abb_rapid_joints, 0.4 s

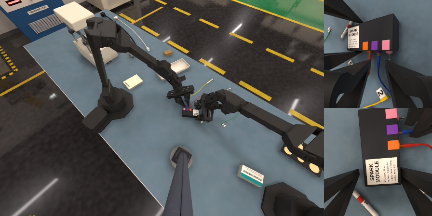R joints 65 38 74 14 60 123, 251 34 15, -13 21 -97, 90 43 -3, 56. L joints 48 11 127 62 28 15, 270 112 25, -2 -60 -80, -34 76 -56, 21. Camera -106 35 649, 40 26 -88, 54 -84 0
T_ROB_R: MoveAbsJ [64.8,38.2,74.3,13.7,60.3,123.4], vmax, fine, tool0;
T_ROB_R: g_MoveTo 56.3;
T_ROB_L: MoveAbsJ [47.9,11.3,126.6,62.4,28.0,14.5], vmax, fine, tool0;
T_ROB_L: g_MoveTo 21.5;

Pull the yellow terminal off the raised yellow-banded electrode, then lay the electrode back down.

T_ROB_R: MoveAbsJ [64.2,32.4,74.2,9.5,62.4,95.8], vmax, fine, tool0;
T_ROB_L: MoveAbsJ [43.3,13.7,112.6,37.2,38.0,27.7], vmax, fine, tool0;
